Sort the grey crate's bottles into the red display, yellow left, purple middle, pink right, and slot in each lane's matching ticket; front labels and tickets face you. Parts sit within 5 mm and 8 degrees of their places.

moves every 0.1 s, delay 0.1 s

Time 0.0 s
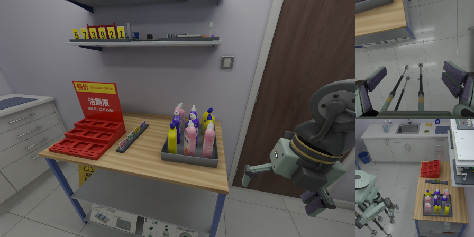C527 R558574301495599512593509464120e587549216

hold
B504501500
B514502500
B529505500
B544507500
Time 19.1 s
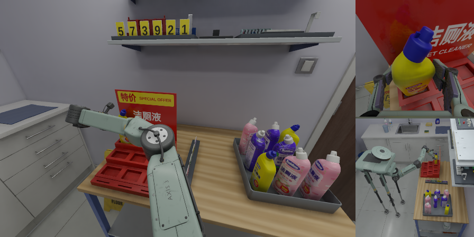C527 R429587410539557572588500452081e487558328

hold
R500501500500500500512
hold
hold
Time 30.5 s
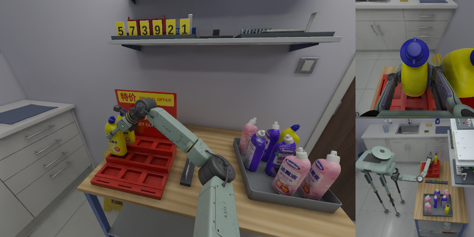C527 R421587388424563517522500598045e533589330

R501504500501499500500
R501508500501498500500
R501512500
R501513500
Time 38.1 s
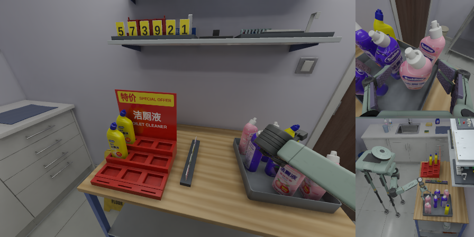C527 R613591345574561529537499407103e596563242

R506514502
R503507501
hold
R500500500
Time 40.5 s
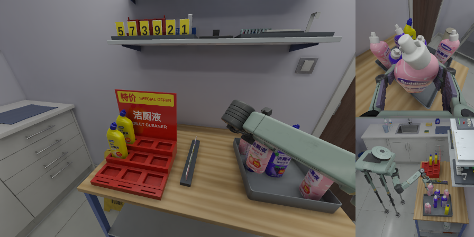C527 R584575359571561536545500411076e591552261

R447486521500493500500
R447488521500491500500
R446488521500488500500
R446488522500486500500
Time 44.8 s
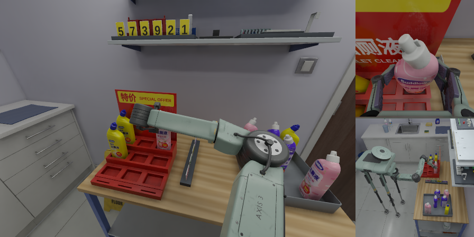C527 R482583398519561577597500477089e554556317

hold
R500497498
R499488493
R499478488
R500472484
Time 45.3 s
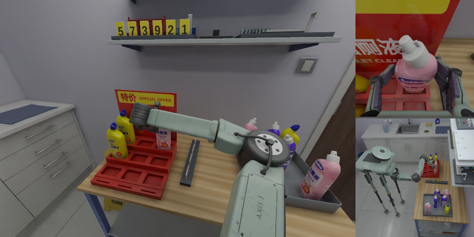C527 R482581397519561577597499477089e554555317

R506471480499499500500
R517473475
R530477472
R540482473500499500500
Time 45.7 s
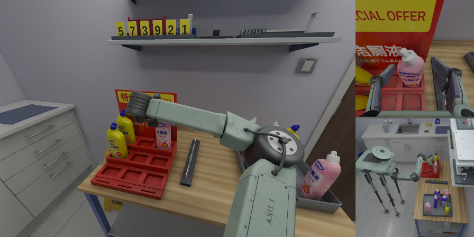C527 R483571390518561577598499478089e557550312

R545487475
R549489476500499500500
R551491477500499500503
R554492478
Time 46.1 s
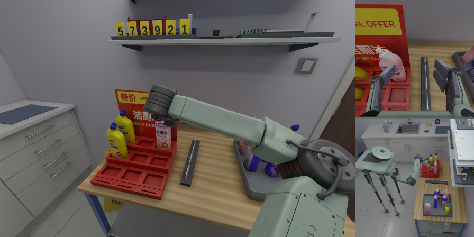C527 R502563378516561578598500480089e572551298

R555494481e533521459
R555496483500500499500
R555500485500499500500
R556501488500499500500
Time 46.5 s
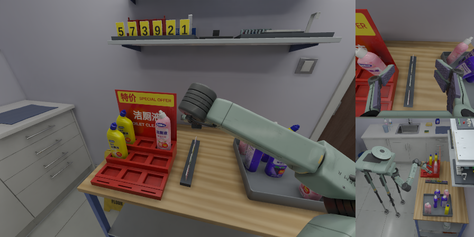C527 R524560370516560578598500481092e587559281

R557503490
R557505492500499500500
R557506493500499500503
R558507494
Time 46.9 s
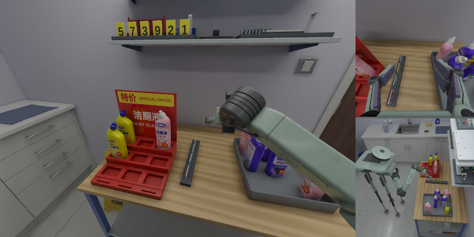C527 R547561366514560579598500483092e595570264

R556508494
R556509494500499500500
R556510494e502528477
R557510494501499500500e500525481
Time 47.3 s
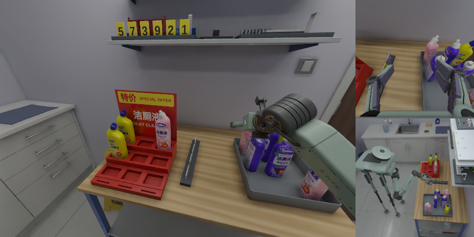C527 R570565363513560579599500484095e598581251

R556510494
R556511493
R555512493500499500503
R554512493
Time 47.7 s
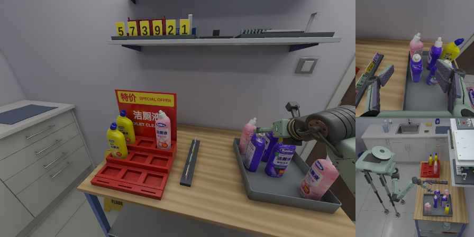C527 R594569361512560579599500485095e597590243

R551512494501499500500
R541510496
R528508498
R513504499500500499500
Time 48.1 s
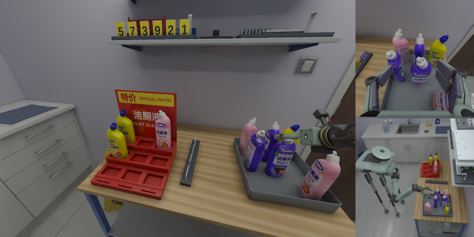C527 R614574358510559580599501488098e597595240

hold
R500500500
hold
R501504502
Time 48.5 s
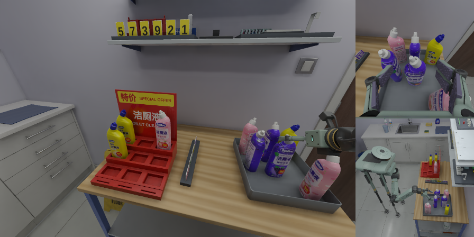C527 R618575358510559580599500488098e597595240

R501517509
R502530515
R502538519
R502537519
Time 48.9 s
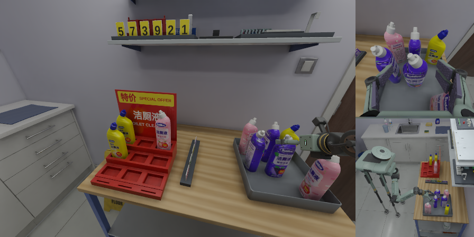C527 R618583362510559580599500488098e596598241

R502533516
R502526512
R501519509
R500512506
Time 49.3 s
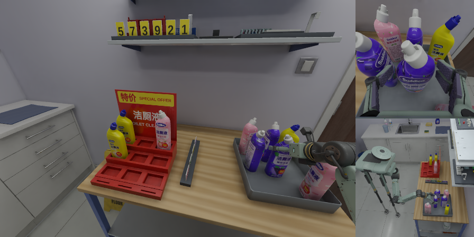C527 R619595368510559580599500488098e595605244

R500506503
R500502501
hold
R500500500500501500462
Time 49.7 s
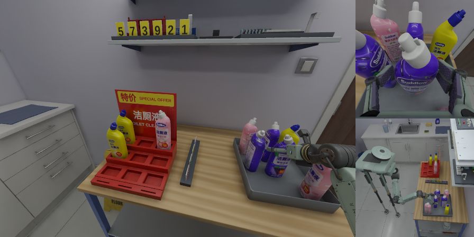C527 R619598370510559580599500488098e594607245

hold
R500500500500500500500
hold
hold
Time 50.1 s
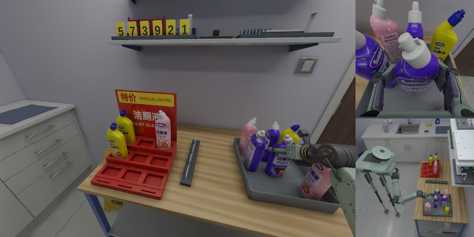C527 R619598370511559580599500487083e594607245

hold
hold
hold
hold
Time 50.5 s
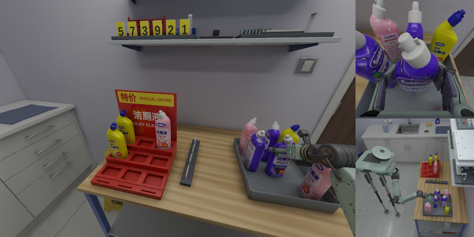C527 R619598370511559580599500487076e594607245

hold
R499484499
R497468496
R491452489
R483450482500501500500
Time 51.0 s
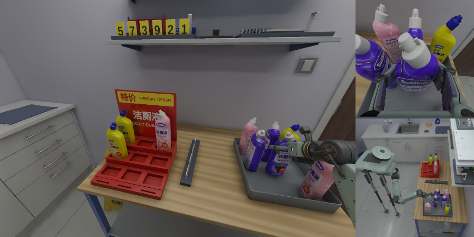C528 R618593369510560580599500487076e595603245

R471456478501502500500e503484491
R460466477e502489489
R451475478501501499500e501492488
R448480481
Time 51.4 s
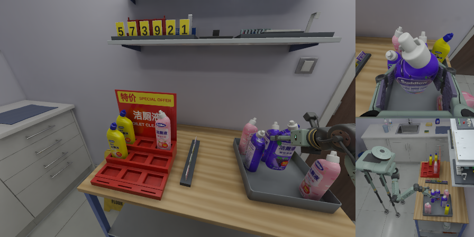C527 R608576361512559580599500485076e597596242

R447483483500500500500
R447486483
R445486484500500500500
R443487485
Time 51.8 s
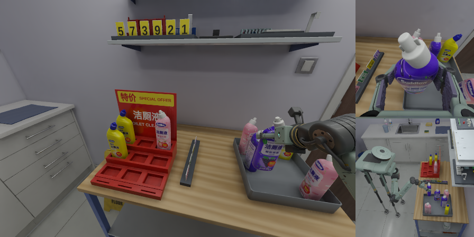C527 R589570355513559580599500484076e597592239

R443488486
R443490487500500501500
R443491488
R444492490500501500500
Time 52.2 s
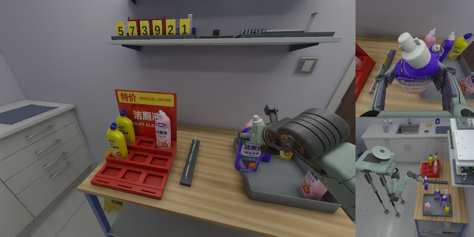C527 R566565348513559579599500484076e598583241

R442493491
R442495493
R442497496e492465537
R442499500
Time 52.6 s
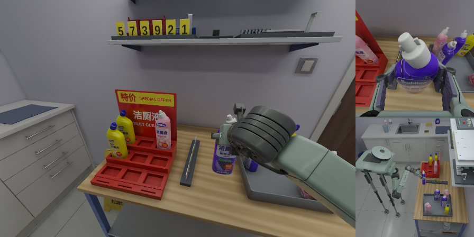C527 R540563344514560579598500482076e597569251

R443500506
R444500512500501500500
R446500518
R447500522
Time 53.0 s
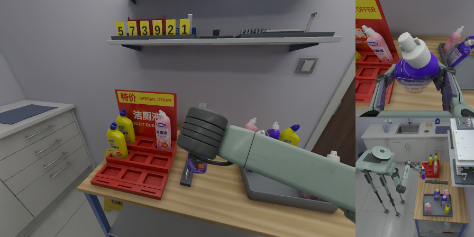C527 R516563346515560579598500482076e589552269

R450500527e463474549
R452500529e461491556
R452500533e458496555
R453501535e457495547
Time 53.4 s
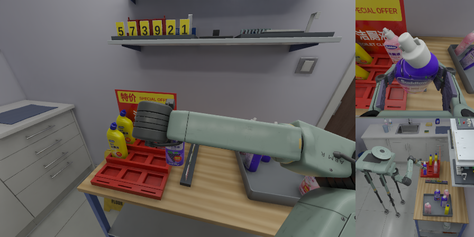C527 R498564355515559579598500481076e574541290

R455500536501500500500e457503545
R456500537e456507542
R457502537e457504533
R458501539500500500500
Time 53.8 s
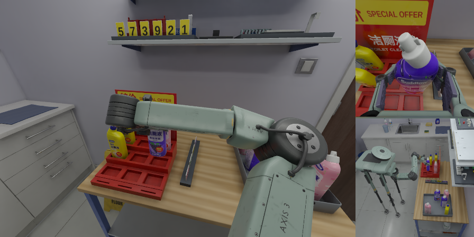C527 R476565371515559579598500481076e555542309

R459501540
R462503543501500500500e457517528
R471507545501501500500e463525526
R481513546e471521519
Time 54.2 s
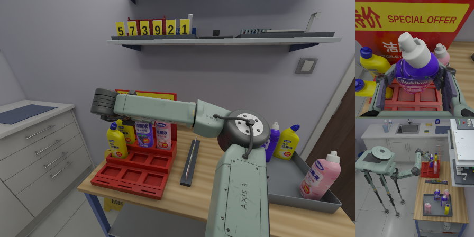C527 R461566386516559579598499480076e537543320

R493516538500501500500
R501518526500501500500
R504512512
hold
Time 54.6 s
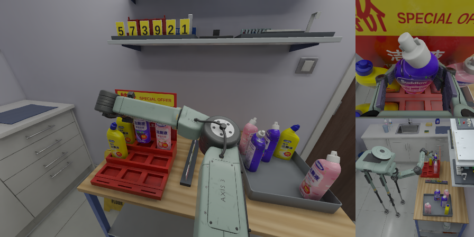C527 R454573403518559578598500478076e528550326

hold
hold
hold
hold
R501504500
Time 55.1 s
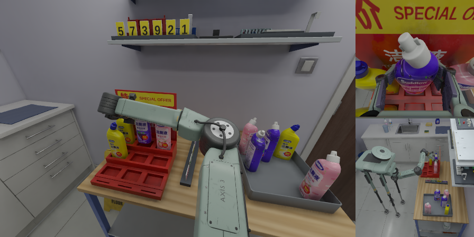C527 R455574404518559578598500478076e528551326

R500510500
R500514499500501499500
R500513499
R500512499500500500500
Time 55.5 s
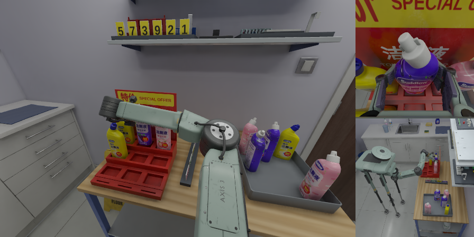C527 R455578404518559578597499478076e528553327

R500511499
R500507499
hold
hold
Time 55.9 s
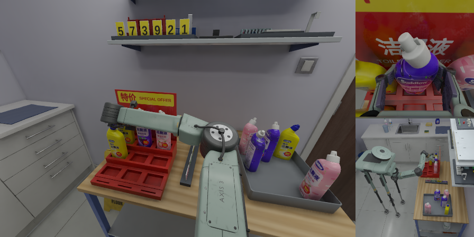C527 R455583404518559579597499478076e529555327

hold
R500499500500500500500
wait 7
R500500500500500500513
hold
hold
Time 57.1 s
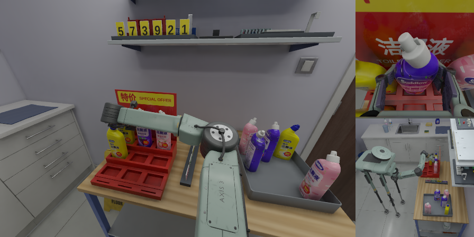C527 R455583404518559579597500478076e529555327

hold
hold
hold
R500498498
R499489494
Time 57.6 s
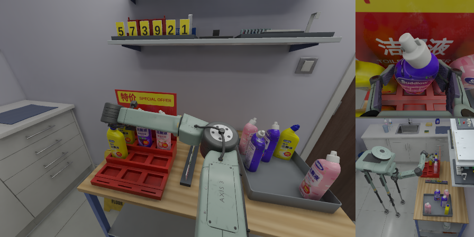C527 R455583404518559579597500478089e529555327

R499479489
R500471484
R504467480
R512463475
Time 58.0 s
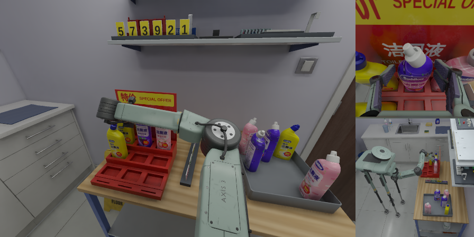C527 R455575400518559579597500478089e529551326

R523463471
R536470470
R546480472500500500497
R553488475
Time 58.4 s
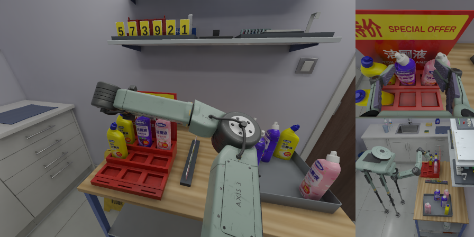C527 R463561389518559579598500478089e538544320

R554493478
R556496483
R558498486e547515470
R560499491500501499500e544518469
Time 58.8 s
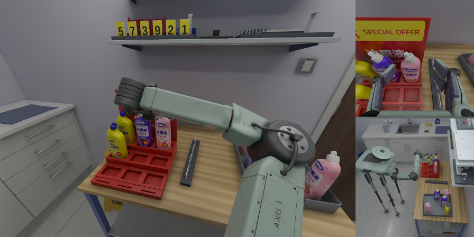C527 R482557381518558579598500478086e559545309

R560500494e542520467
R559501498
R560502500500500500497
R560503503
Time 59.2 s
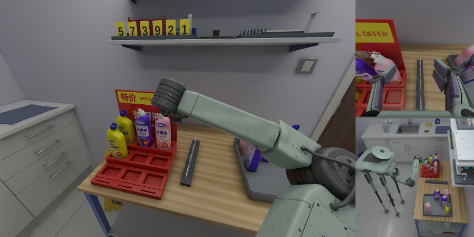C527 R509557377518558579598499478086e576553295

R561503504500501500497
R559503505
R560504506
R560505507501500500500
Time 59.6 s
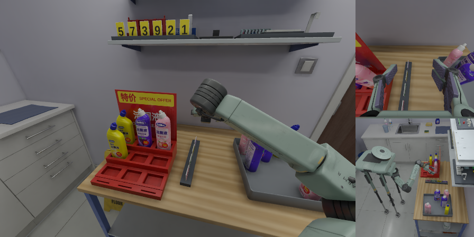C527 R534558379519558579597499478082e587562282

R558506507
R558507507
R558508508501500500497
R559509508
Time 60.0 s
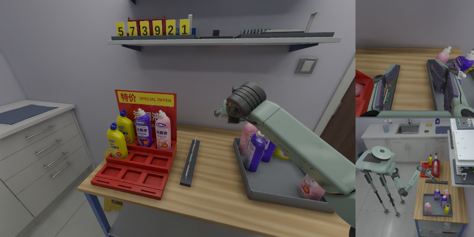C527 R558560382518558580598500478082e593571271

R557510508
R557511508e503519491
R557512507
R557513505
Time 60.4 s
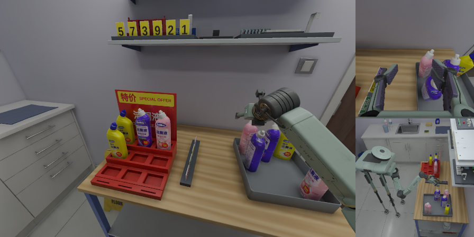C527 R582565385518557580598500478079e595579265

R558514502
R556515498
R555516496
R545514496
